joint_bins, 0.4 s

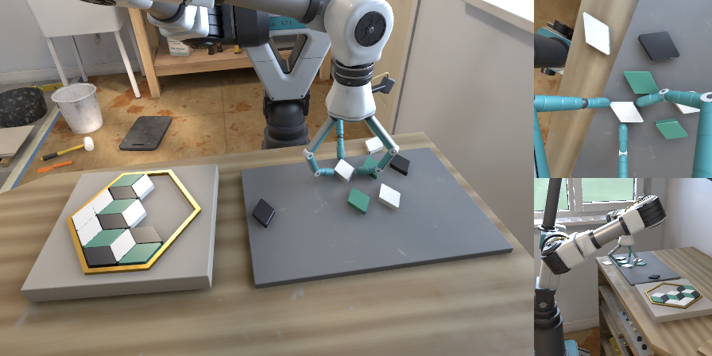R joints 133 17 -102 127 112 -72 106, 442 71 -3, 0 0 -100, 100 -4 0, 49, tips 0 -30 168, 27 15 168, -26 15 168. Torso joints 173. Base. Camera 994 -83 458, -77 1 -63, 5 100 -5

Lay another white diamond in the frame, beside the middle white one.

128 128 128 128 128 128 128 58 128 132 127 124 126 127 132 126 128 128 128 128 128
